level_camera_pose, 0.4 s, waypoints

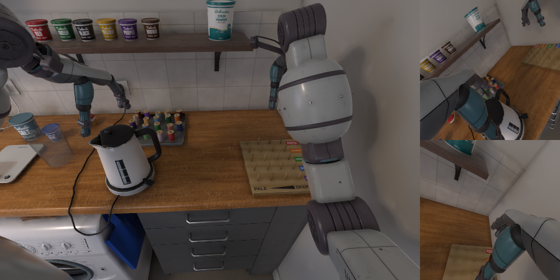R 222 313 609, 0 100 0, 36 0 93, 113, tips 21 -14 152, 28 129 154, 6 111 153. L -281 293 450, 0 100 0, -36 0 -93, 119, tips 21 14 152, 30 -130 154, 6 -130 154. Base. Head 21 40. Camera 618, 0 64 76, 100 0 0
R556578402500600500536500593113t500500500i500500500m500500500 L430573362500600500464500407119t500500500i500500500m500500500 B500500500 E500500

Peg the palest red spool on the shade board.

R556578402500600500536500593086i495500499m503443440
